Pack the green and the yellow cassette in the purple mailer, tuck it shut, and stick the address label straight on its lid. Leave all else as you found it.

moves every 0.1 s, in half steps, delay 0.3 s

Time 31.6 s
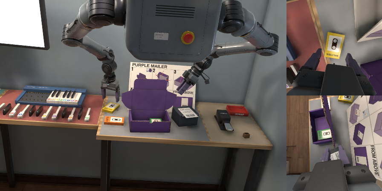C524 R560660632447585496491500600029e648574590 L462690655506599512592500462081e419581597

hold
L500526500
L501550503
L503556499
L500550500
L499544502502500501500
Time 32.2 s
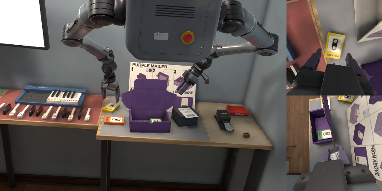C524 R559660632447585496491500600029e648574590 L462694655505599512593500462081e422584597

L500538500
L500522500
hold
hold
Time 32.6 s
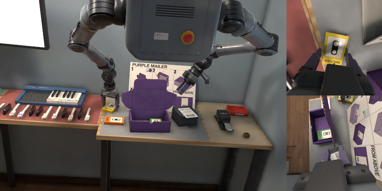C524 R559660632447585496491500600029e648574590 L462703655505599513593500462081e428588597

L500498500500500500475
hold
hold
hold
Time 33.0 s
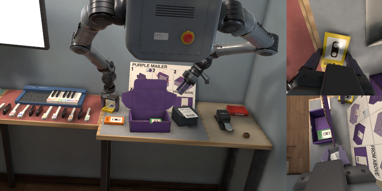C524 R560660632447585496491500600029e648574590 L462706655505599513592500462081e429589597

hold
hold
hold
hold
L500476500
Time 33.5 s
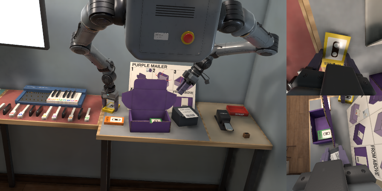C524 R560660632447585496491500600029e648574590 L462706655505599513592500462068e429589597

L499450497
L496438485500498500500e449466496
L498440462500496500500
L497456428498492499500
L494474404498490499500
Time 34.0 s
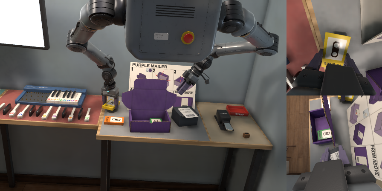C524 R559660632447585496491500600029e648574590 L462697654505599513593500463068e422585596

L496484392500488500500
L501484390500486500500e447492448
L511482392498486499500e459492456
L522480397498484499500e471500462
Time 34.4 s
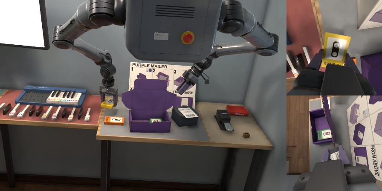C524 R559660632447585496491500600029e648574590 L461690638504599513595500468068e411582589

L542484402500482500500e490514473
L562484416500480500500e513526491
L585486443500480500500e543540516
L600490470500480500500e570550535
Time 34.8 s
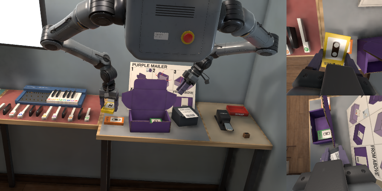C524 R559660632447585496491500600029e648574590 L464686614503599514598500480068e401581579

L608496496500482500500e591552545
L608498511500482500500e602546546
L603498522500484500500e604538542
L593500524500486500500e597528534
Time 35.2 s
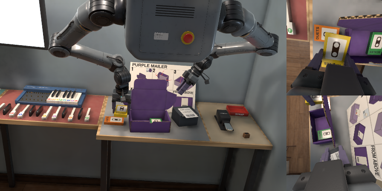C524 R560660632447585496491500600029e648574590 L487683604501599514600500497068e415592583

L570500520500490500500
L547500513500494500500
L523500507
hold
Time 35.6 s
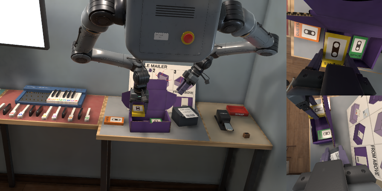C524 R560660632447585496491500600029e648574590 L507683608499599514600500507068e435599591

hold
hold
hold
hold
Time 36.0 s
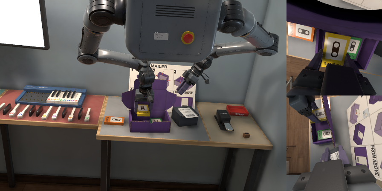C524 R559660632447585496491500600029e648574590 L510683609499599514600500509068e438599592

L499524502
L496548503
L497560501
L500560500
L500556500e509506495
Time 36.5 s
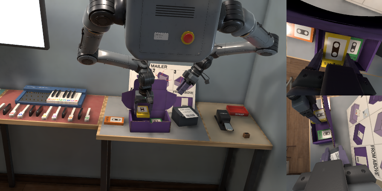C524 R560660632447585496491500600029e648574590 L510687609499599514600500509068e438600591

L500548500e510504498
L499536502e508504497
L498528499500500500510
L500516500500500500507
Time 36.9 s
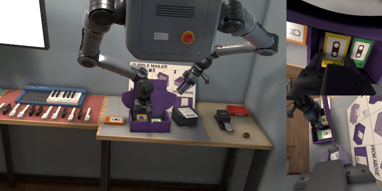C524 R560660632447585496491500600029e648574590 L509701610498599514600500509068e440602589

hold
hold
hold
hold
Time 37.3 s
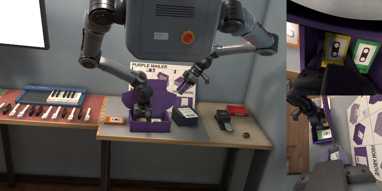C524 R560660632447585496491500600029e648574590 L509705610499599514600500509069e441603588

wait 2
L500472500
L500444500
L499428502e484486510
L497420501500502500497e482484514
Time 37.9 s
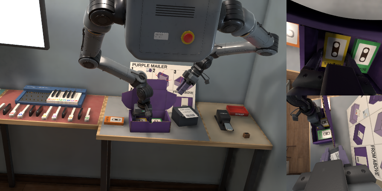C524 R560660632447585496491500600029e648574590 L509705609498599514600500509075e440603588

L488414501504512495500e461476508
L476416500511524490500e431466501
L462420500518538484500e395450488
L456426499522550482487e372436471
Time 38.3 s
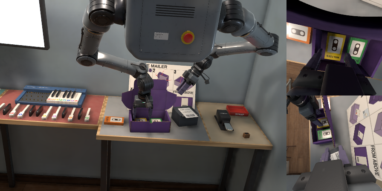C524 R560660632447585496491500600029e648574590 L509688610500599515600499506075e435599590

L457428502525554481500e369426454
L464430505525554479494
L471434511524554476500
L474438517526556477494
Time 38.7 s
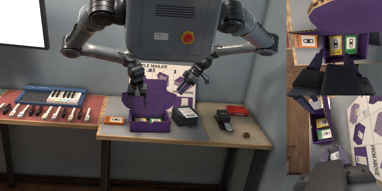C524 R559660632447585496491500600029e648574590 L501670610518595526596489475059e410586585

L478444523529556476500
L483450527527554475493
L488454534526554477500
L495458539525554479494
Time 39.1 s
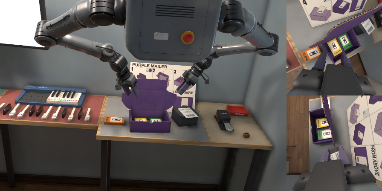C524 R559660632447585496491500600029e648574589 L495658612541586530578483440047e394575574

L501466540525554479500e497480512
L502474534524552478496e505486522
L502478529520544481500
L502484523516532485500
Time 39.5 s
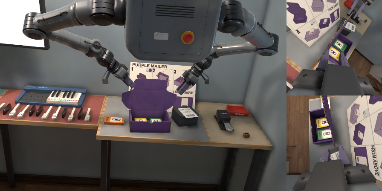C524 R559660632447585496491500600029e648574589 L493647619566571523544488411034e387567568

L503492512508518493500
hold
L502500501
L500500500
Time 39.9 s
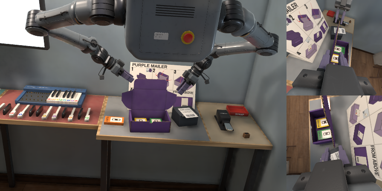C524 R560660632447585496491500600029e648574590 L493643626581558509511499401030e389565572

R498502499 L502502501
R492516498 L515510501
R484530497 L530518503
R481534498 L534522503
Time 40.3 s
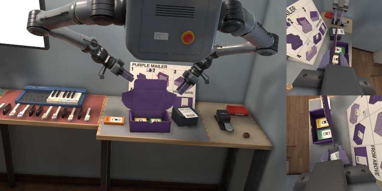C524 R560660632447585496491500600029e648574590 L493642626582557507509500400030e389565573

R481532498 L534524503
R481530498 L532522502
R483528499 L528520502
R489518499 L515512501
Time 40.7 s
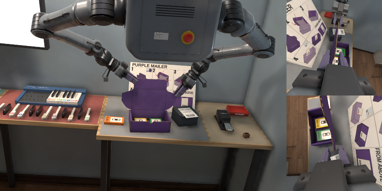C524 R556666631447585495491500600029e646577591 L499646626582557507509500400030e392568576

hold
L499500502
R502500501500500500471 L499500502500500500470
hold
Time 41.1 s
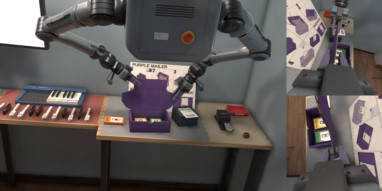C524 R553671631447585496491500600029e642581592 L504650627582557507509500400030e396572580

R500498500
hold
R500500500
hold
hold
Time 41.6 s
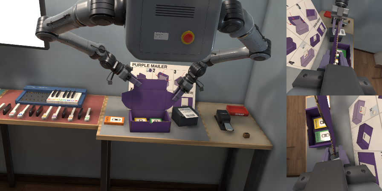C524 R553671631447585496491500600029e642581592 L504650627582557507509500400030e396572580

hold
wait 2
L500500496519500502500
L500500491536500504500
L501502485545500503500
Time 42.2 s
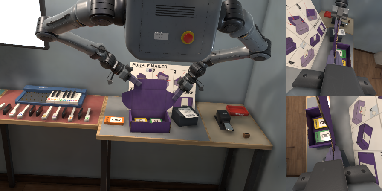C524 R553671631447585496491500600006e642581592 L504650627582557507509500400007e396572580

L501504487547500504500e486508469
L501504489547500504500e489508473
L502506490548500505500
L502508490548500505500
